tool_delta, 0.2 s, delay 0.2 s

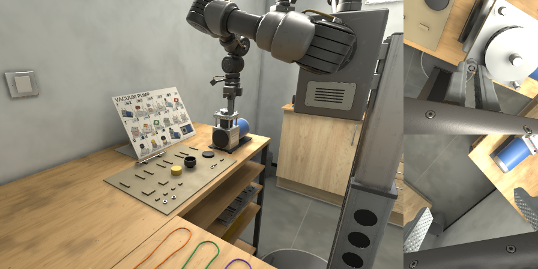R 376 -88 1179, -1 100 0, -91 -1 -41, 110. L 132 248 992, 0 100 0, 38 0 92, 12. Base. Camera 444, 0 34 94, 100 0 0

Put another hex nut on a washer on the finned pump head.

R500500500 L502496500501500607496 B500500500
